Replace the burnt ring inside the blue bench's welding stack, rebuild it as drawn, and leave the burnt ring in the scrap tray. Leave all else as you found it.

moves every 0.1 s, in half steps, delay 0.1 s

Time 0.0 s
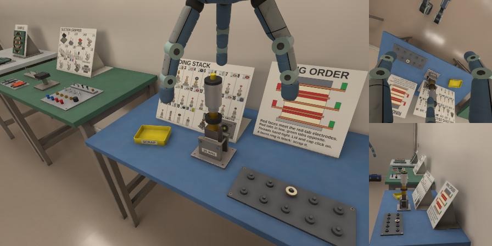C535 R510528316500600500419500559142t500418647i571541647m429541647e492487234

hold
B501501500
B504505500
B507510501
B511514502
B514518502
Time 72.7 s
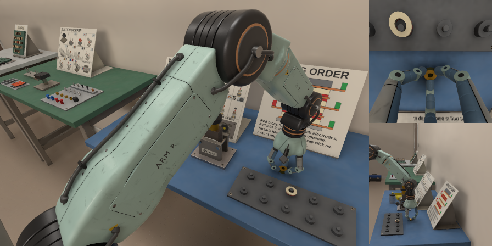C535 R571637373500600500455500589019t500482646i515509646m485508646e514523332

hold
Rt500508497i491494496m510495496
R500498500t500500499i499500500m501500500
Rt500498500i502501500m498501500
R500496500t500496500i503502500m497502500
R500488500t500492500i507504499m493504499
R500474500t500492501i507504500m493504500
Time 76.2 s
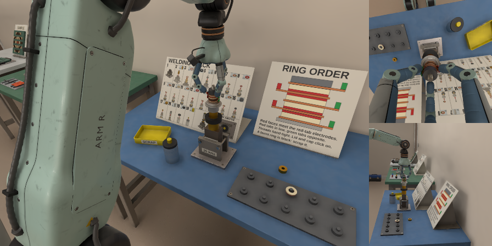C535 R516571398500600500469500595040t500472647i524514646m476514646e477493321

hold
Rt500506499i491495500m509495500
hold
Rt500506500i496498500m504498500
Rt500504500m501500500
R500500498t500500499i498499499m502499499
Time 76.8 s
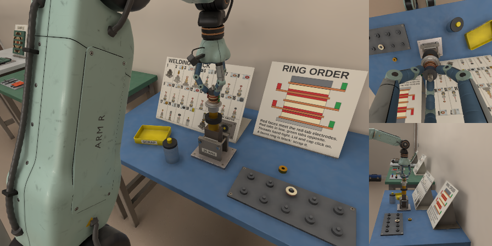C535 R516571398500600500469500595027t500477646i519511647m482510647e477493321

Rt500503498i493496497m507496497
Rt500505497i489493495m511494495
Rt500507497i487493494m512493494
Ri489494495m511494495
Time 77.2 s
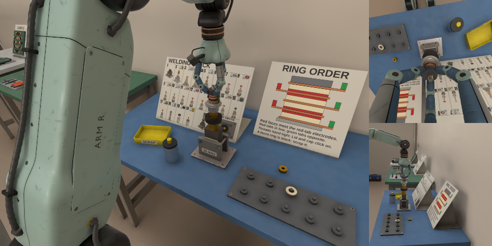C535 R516571398500600500469500595025t500478646i518510646m483510646e477493321

hold
R500498500
R500496500
R500492500
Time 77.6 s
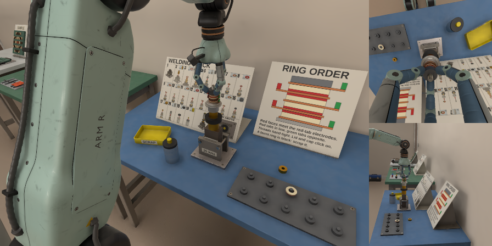C535 R516571398500600500469500595024t500479645i517510646m483510646e477493321

R500488500
R500490500
hold
R500498500
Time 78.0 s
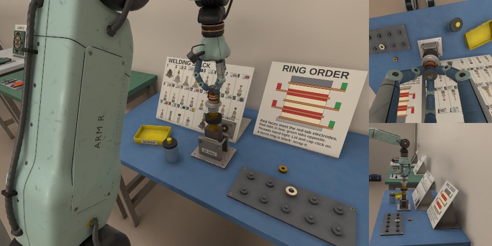C535 R516569398500600500469500595024t500479645i517510646m483510646e477493320

hold
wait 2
R500486498
R500472498
R506456496
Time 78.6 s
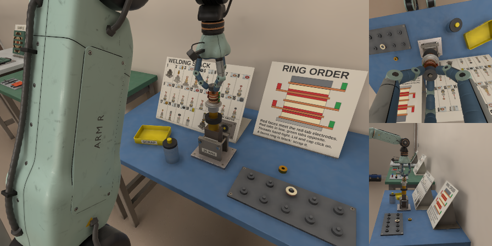C535 R516566398500600500469500595024t500479645i517510646m483510646e477493320

R516448493498498500500
R541462484
R563486477500496502500
R582504470500494502500
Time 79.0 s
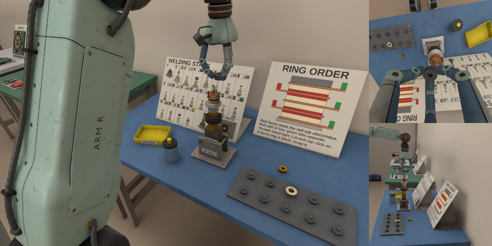C535 R522558395500600500468500595024t500479645i517510646m483510646e478493320

R594514465500494500500
R594524465500494498500
R590536465500494498500
R578556470500494498500
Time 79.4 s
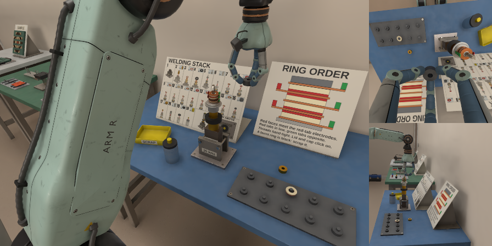C535 R542562388499600500463500593024t500479645i517510646m483510646e485496321

R563574477500496498500
R541590484500496498500
R524600491500496500500i489495495m510493495
R512604495500496500500
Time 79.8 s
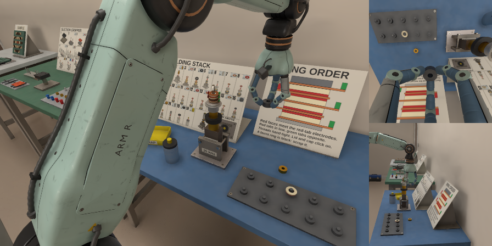C535 R554580383499600500460500592024t500479645i518510646m483510646e493500323

R504606498
R502604500500498498500
R502606498500496498500
R502606498
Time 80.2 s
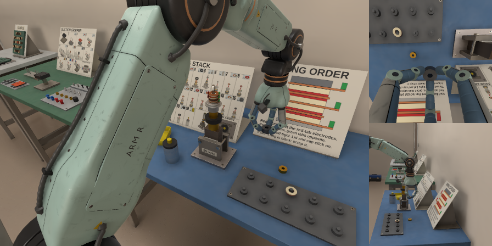C535 R556603383499600500458500591024t500479645i517510646m483509646e498505327

R502604498500498500500
R502596498500498500500
R502586500500498498500
R500568500
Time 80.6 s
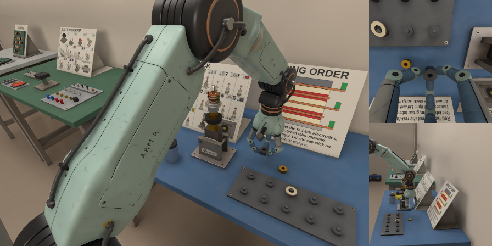C535 R556626382499600499456500590024t500479645i517510646m483509646e503513332

R500544500
R500528500
R500520500
hold
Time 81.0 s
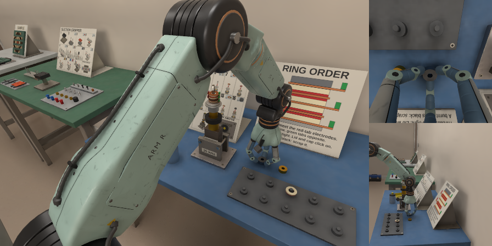C535 R556635383500600499456500590024t500479645i517510646m483509646e506519335

hold
hold
R500500500
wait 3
Rt500503499i495497498m506497498
R500496500t500501500i499500500m501500500
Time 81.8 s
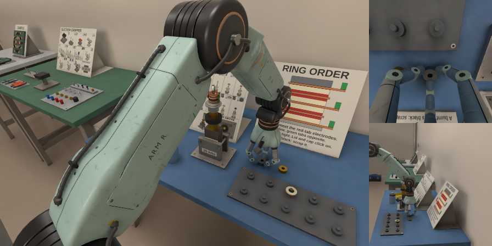C535 R556636383500600500456500590024t500479645i517510646m483509646e507519336

R500490500t500498500i502501500m498501500
R500480500t500496500i504502500m496502500
R500466500t500496500
R500454498i504503500m496503500
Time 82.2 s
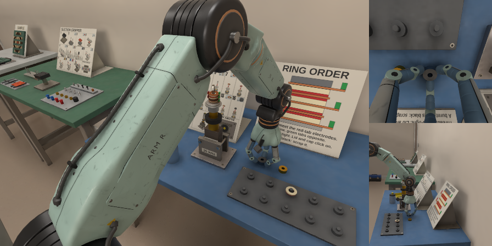C535 R556634383500600500456500590029t500476646i519511646m481510646e506518335

R500460498i503502500
R500474500t500499500m497502500
Ri502501500
R500496500t500499501m499501500
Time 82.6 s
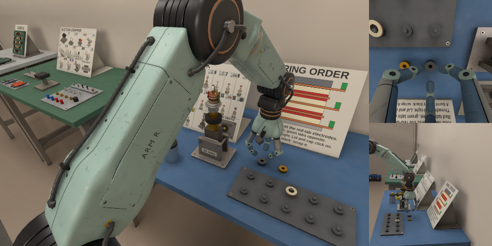C535 R556626382500600500456500590037t500473646i523513646m477513646e504514333

R500500500
hold
Rt500499500
Rt500492503i507504503m493504503
Rt500475505i522513505m478513505
Rt500458503i537521503m463522503
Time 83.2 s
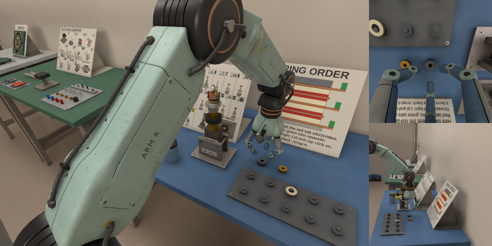C535 R556625383500600500456500590042t500470647i525514647m475514647e504514333

Rt500459498i539523497m461523497
Rt500470495m472516495
hold
Ri505503498m495503498
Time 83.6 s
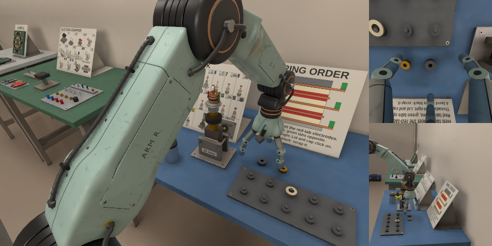C535 R556625383500600500456500590141t500422648i568539648m432539648e504514333

Rt500498499
Rt500501500i498499500m502499500
R500492500t500514500i490494500m510494500
R500478500t500512500i490494500
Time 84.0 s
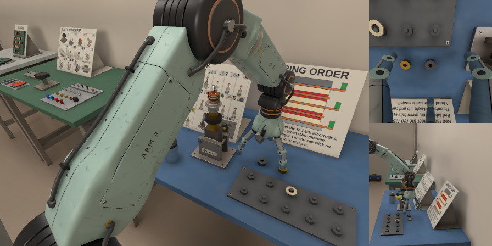C535 R556625383500600500456500590142t500419647i570541647m430541647e504514333

R498456500t500510499i491495499m509495499
R498432500t500505499i491495499m508495499
R496412502t500505500i490494500m509495500
R496402502t500505500i490494500m510494500
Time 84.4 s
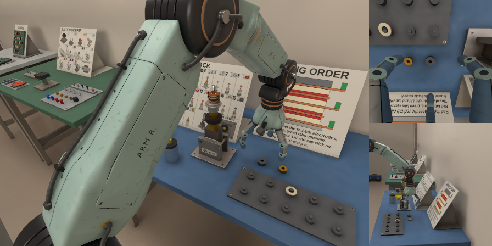C535 R556616383500600500456500590118t500433647i557533647m442533647e501510330

R496398502t500506500i489494500m510494500
R496398502t500507500i490494500m510494500
R494396504t500508500i490494499m510494500
R490396505t500509500i490494495m510494497
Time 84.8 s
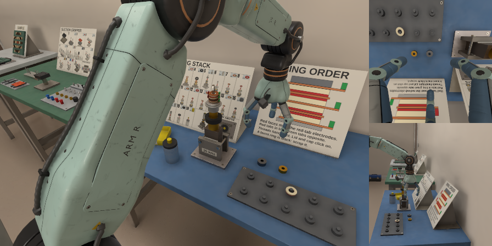C535 R555593383500600500456500590094t500440647i545526646m454526647e496503325

R476402509t500509500i490494491m510494493
R457412516t500509500i488493488m510494489
R439428523t500510498i490494491m511494489
R422446530t500512492i496498494m509495492
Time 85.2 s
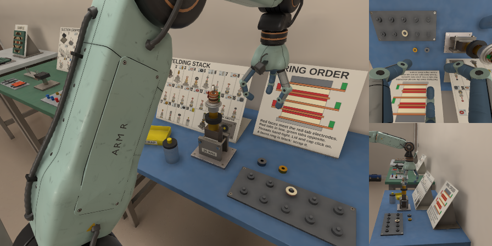C535 R550571385500600500456500590066t500451647i531518638m467519640e490499322

R412464533t500512489i497499498m503498496
R408478535t500512488i498499499m502499498
R410486535t500509495m502499499
R414492534t500501503i495497498m506497498
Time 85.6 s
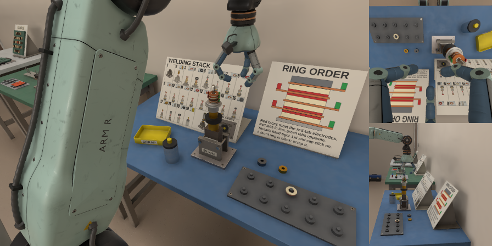C535 R531562392501600500456501590046t500466636i525515633m474514632e481494320

R437512523t500495504i500499500m501500500
R461536514t500500498
R480552509t500504495m498501501
R492558504
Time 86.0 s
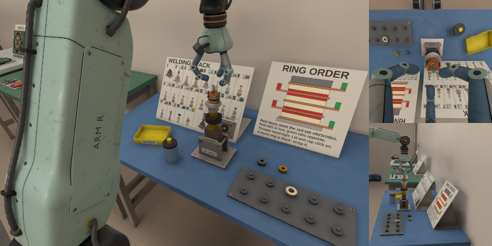C535 R516565397500600499456501590042t500467637i524513632m477513632e477493320

R500546500t500500499i498499500m502499500
R502532500t500501499i500501500m500500501
R500516500
hold
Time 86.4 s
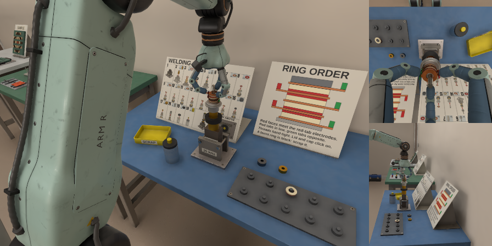C535 R516575398500600499456500590040t500470633i523513632m477513632e478494322

Rt500501500
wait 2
R502500500t500508500i493496500m505497500
Rt500505500i491495500
R502498500t500504500i496497500
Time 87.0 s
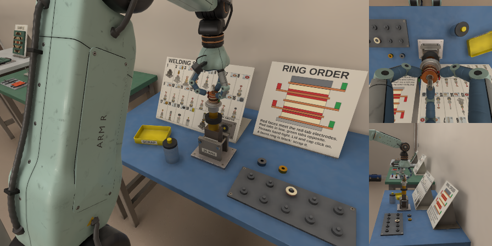C535 R516576398500600500456500590034t500476633i522513633m478513633e478494322

Rt500503500i496497500m505497500
Ri500499500
R500498500t500498500m501499499
Rt500500498i497499498m503498497
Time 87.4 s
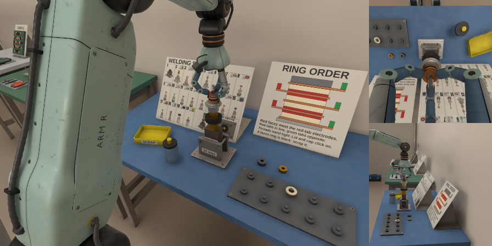C535 R516575398500600500456500590026t500478633i518510633m482511634e478494322

R500498500
R500492500t500503499i496498499m503498499
R500488500
R500492500
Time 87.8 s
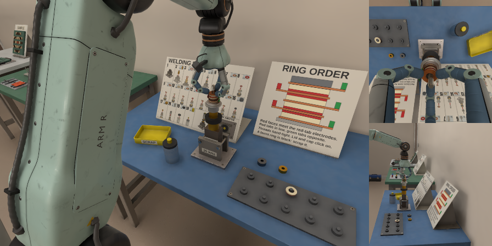C535 R516574398500600500456500590026t500477632i517510633m483510632e478494322

Rt500502499i496498498
hold
hold
hold
R500488500
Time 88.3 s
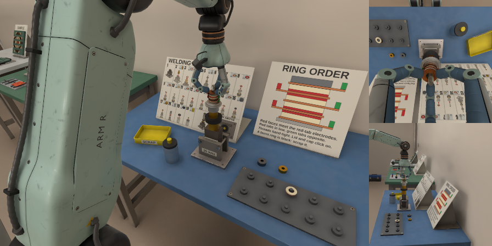C535 R516573398500600500456500590026t500477633i517510633m483510633e478494321

R500472500
R502454496
R509446490
R521456475
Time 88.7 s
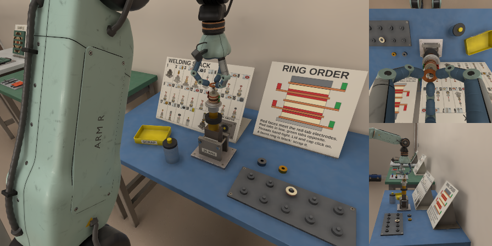C535 R516566397500600500456500590026t500477633i517510633m483510633e477493320

R536478456
R551498439
R562510427
R562520425
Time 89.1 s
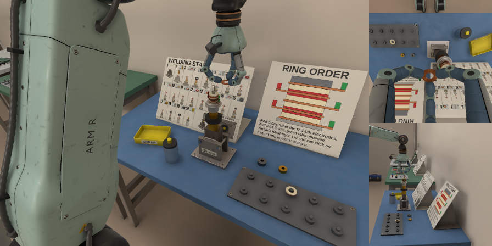C535 R527563384500600500456500590026t500477633i517510633m483510633e477490314

R562530425
R555548435
R547568444
R530584464
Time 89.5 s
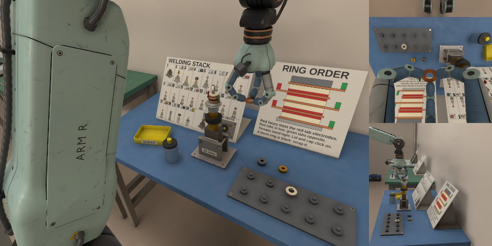C535 R540573370499600500456500590026t500477633i517510633m483510633e479490311

R517596479
R509602490
R502604496
R500604500
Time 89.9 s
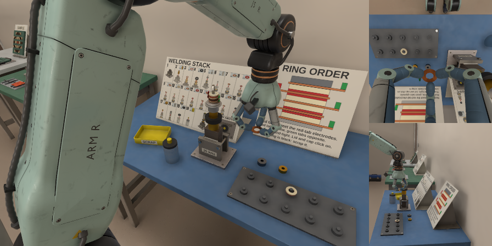C535 R542595367499600499456500590025t500477633i517510633m483510633e485493315

R500602502
R500602500
R500602500
R500596500
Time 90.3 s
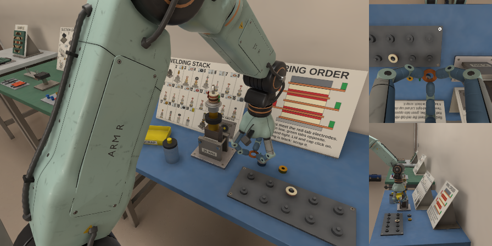C535 R542616367500600499456500590025t500477633i517510633m483510633e491498320

R500584500i496497497m504498498
R498564500
R498544500
R500528500
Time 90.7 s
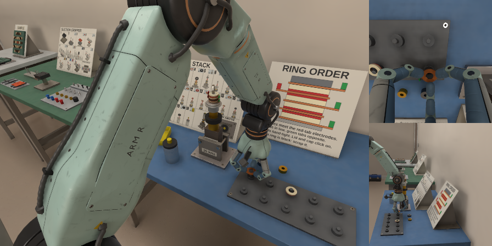C535 R542632367500600499456501590025t500477633i518509633m483510633e498505327

R500518500
R500510500
hold
hold
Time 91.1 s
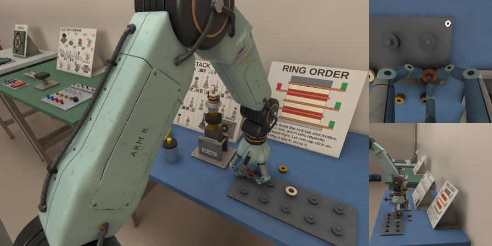C535 R542636367500600500456500590025t500477633i518509633m483510633e499508328

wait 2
R500500500t500501500i498499499m501499499
R500498500t500499500i499500500m501500500
R500490500t500498500i502501500m498501500
R500480500t500495500i504502500m496502500
R500466500t500495500i507504500m492504500
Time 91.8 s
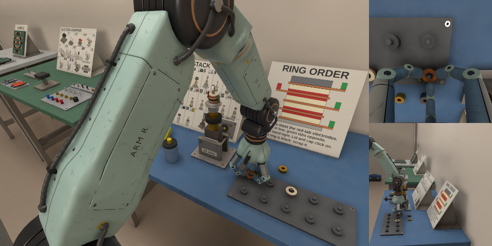C535 R542635367500600500456500590026t500476633i517509633m483510633e499507328

R500456500t500497500i506504500
R500462500
R500474500
Ri500501500
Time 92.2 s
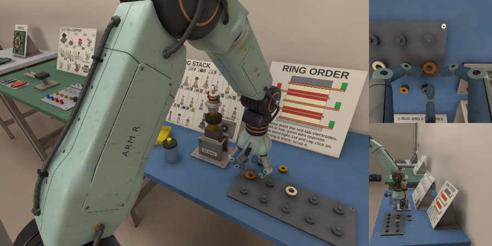C535 R542627367500600500456500590039t500471633i524513633m476513633e496503325

R500496500
Rt500501500
hold
hold
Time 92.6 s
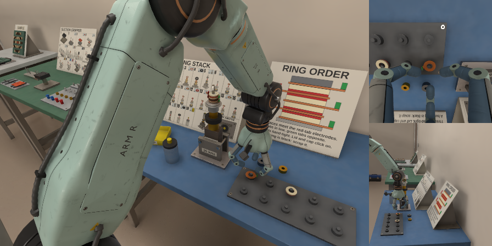C535 R542625367500600500456500590040t500472633i524514633m476514633e495502324

Rt500494505i506503505m495503505
Rt500477514i520512514m480512514
Rt500461515i532518515m468519515
Rt500459508i536521508m464521508
Rt500469500i527515501m473515501
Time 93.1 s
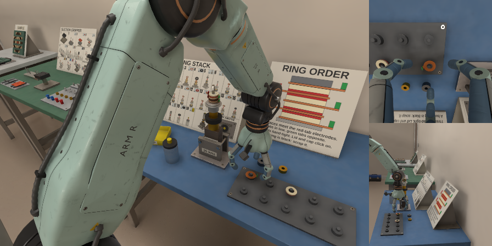C535 R542625367500600500456500590110t500436649i554531649m446531649e495502324

Rt500482498i517510498m483510498
hold
hold
R500488500t500506500i495497500m505497500
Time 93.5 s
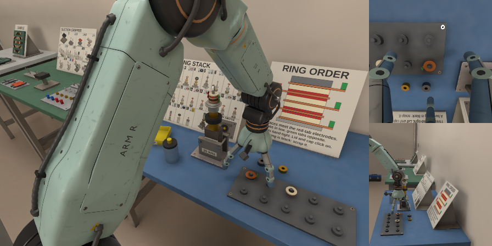C535 R542625367500600500456500590142t500418647i571541647m429541647e495502324

R500470500t500513500i490494500m510494500
R500444500i490495500m510494500
R500422500t500509499i491495499m509495499
R500404500t500506499i491495499m509495499
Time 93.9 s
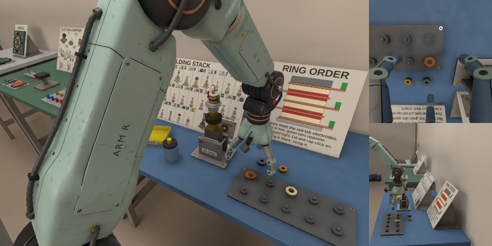C535 R542616367500600500456500590124t500430647i561535647m439535647e492500322

R500396500t500505500i491495500m509495500
R500396500t500505500i490494500m510494500
R502392502t500507500i489494500m511494500
R500392502t500508500i490494500m510494500
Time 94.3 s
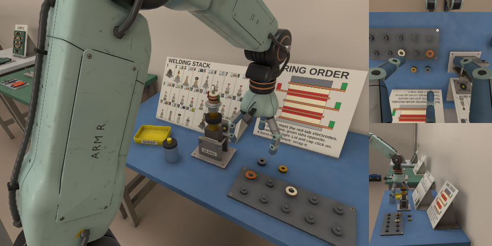C535 R542593367500600500456500590102t500437647i550529647m451529647e485493315

R496394506t500508500i490494500m510494500
R485398519t500508500i490494500m510494500
R472410535t500508500i490494500m510494500
R455426552t500509500i490494500m510494500
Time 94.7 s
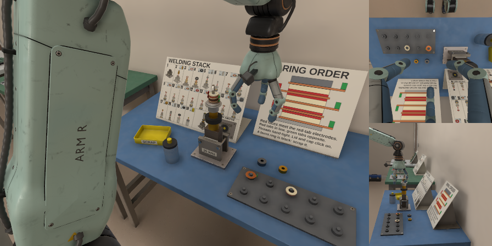C535 R539568371500600500456500590074t500449647i536521647m464521647e478489310

R442446567t500511500i490494500m510494500
R436466577t500512500i491495500m509495500
R436480581t500512500i495498500m505498500
R438490577t500512500i497498500m503498500
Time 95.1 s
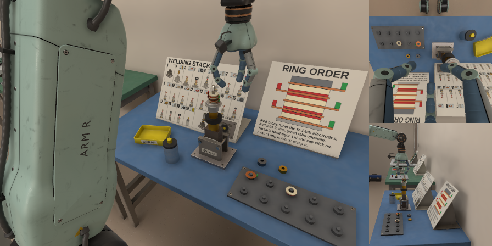C535 R527559384501600499456501590051t500461647i526515647m474515647e477490313

R442500567t500502499i497498499m503498499
R462526546t500502499i494496498m506497498
R479552525t500502500i499499500m502499500
R491560510t500505499i497499499m503498499
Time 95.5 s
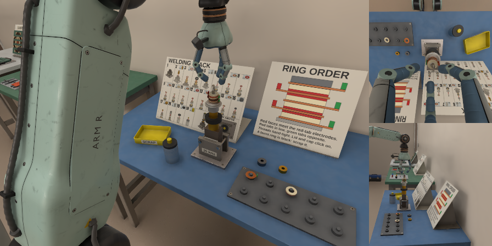C535 R516562397500600499456501590040t500467646i522513646m478513646e477493320

R498558504m501499500
R500546500t500499500i501501500m499501500
R500528500t500501500i499499500m501499500
R500514498t500501501i503501501m497502501
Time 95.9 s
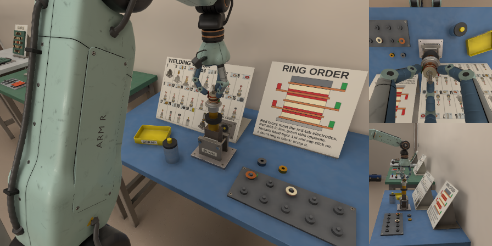C535 R516573398500600499456501590037t500470646i521513645m479512646e477494321

Rt500501500i499499500m501499500
Rt500501500i498499500
Rt500501501i502501501m498501501
hold
hold
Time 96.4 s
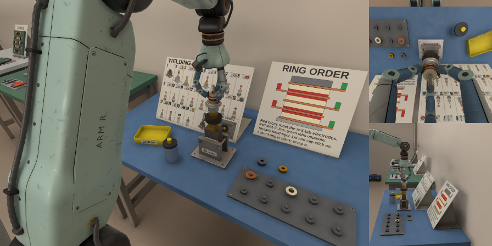C535 R516574398500600500456500590036t500472646i522512646m478513646e477494321

hold
Rt500506500i496498500m505497500
R500500502
Rt500506500i495497500
Rt500502500i498499500
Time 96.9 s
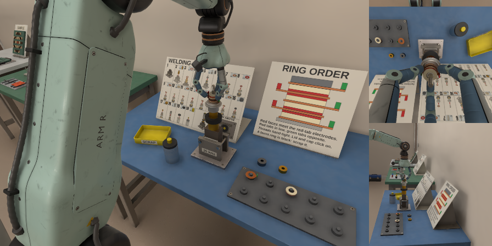C535 R516574398500600500456500590032t500477647i521512647m479512647e478494322

Rt500504498i496498498m505497498
hold
Rt500506498i495497498m507496497
hold
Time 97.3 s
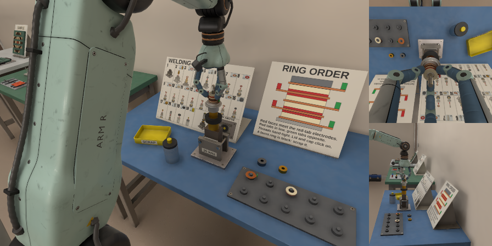C535 R516574398500600500456500590027t500478646i519511646m481511647e478494322

hold
R500498500
R500496500
R500494500i495497498
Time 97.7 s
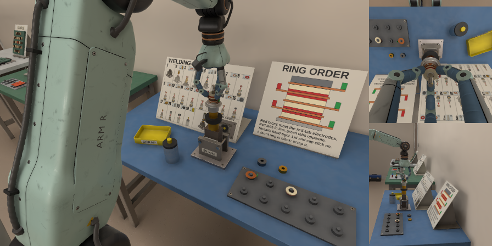C535 R516574398500600500456500590026t500479647i518511646m482511646e478494322

R500492500
R500490500
R500492500
R500496500
